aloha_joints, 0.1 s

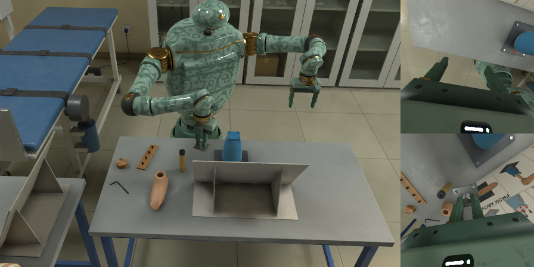R joints 92 42 -71 105 131 -129 154, 515 -200 914, 0 0 -100, 73 68 0, 18. L joints 117 47 -89 95 143 -124 66, 541 261 1003, 1 0 -100, -43 -90 0, 85. Torso joints 223. Base. Camera 1544 -666 1868, -71 32 -62, 40 92 1
[2.039, 0.828, -1.551, 1.650, 2.499, -2.172, 1.155, 0.77, 1.610, 0.736, -1.244, 1.826, 2.280, -2.245, 2.683, 0.16, 0.223, 0.000, 0.000, 0.000]

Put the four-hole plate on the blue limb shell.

[2.034, 0.829, -1.550, 1.650, 2.495, -2.169, 1.153, 0.77, 1.655, 0.569, -1.256, 1.792, 2.338, -2.291, 2.678, 0.00, 0.224, 0.000, 0.000, 0.000]
